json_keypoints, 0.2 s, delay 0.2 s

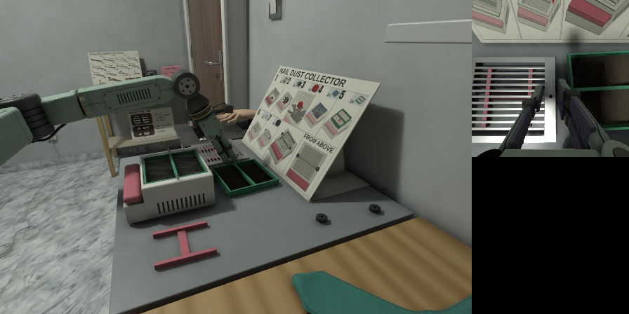R 757 302 32, 42 -7 -90, -17 -99 0, 26. Base. Camera 430 -333 362, 44 79 -43, 86 -50 -3
{"arm": {"points": [706.7, 310.2, 140.6, 761.0, 324.1, 32.1, 753.3, 279.1, 32.1]}, "base": [0.0, 0.0, 0.000]}

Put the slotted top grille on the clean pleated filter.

{"arm": {"points": [706.8, 310.2, 140.7, 759.6, 315.4, 32.2, 754.9, 287.8, 32.2]}, "base": [0.0, 0.1, 0.000]}
